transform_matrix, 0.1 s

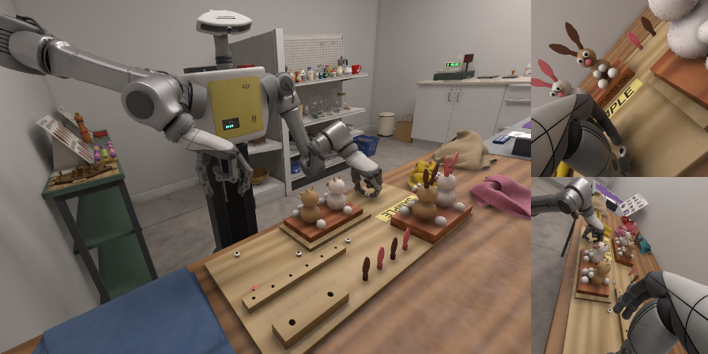R 536 -267 204, 0 0 -100, 49 87 0, 55, tips 13 15 134, 26 86 136, 7 86 136, -11 44 71. L 561 225 19, 8 19 -98, -100 1 -8, 9, tips 17 -33 122, 18 -69 124, 7 -47 80, -11 -43 71. Base. Camera 1024 -452 441, -79 47 -39, 55 83 -9
right matrix: -0.869 0.495 0.000 0.536 0.495 0.869 0.001 -0.267 0.000 0.001 -1.000 0.204; gripper: 0.055; thumb: 0.013 0.015 0.134; index: 0.026 0.086 0.136; middle: 0.007 0.086 0.136; ring: -0.011 0.044 0.071
left matrix: 0.010 -0.997 0.082 0.561 -0.981 0.006 0.194 0.225 -0.194 -0.082 -0.978 0.019; gripper: 0.009; thumb: 0.017 -0.033 0.122; index: 0.018 -0.069 0.124; middle: 0.007 -0.047 0.080; ring: -0.011 -0.043 0.071
base: 0.000 0.000 0.000

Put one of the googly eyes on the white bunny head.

left matrix: 0.010 -0.997 0.082 0.561 -0.981 0.006 0.194 0.225 -0.194 -0.083 -0.978 0.018; gripper: 0.002; thumb: 0.018 -0.038 0.122; index: 0.019 -0.063 0.124; ring: -0.011 -0.043 0.070
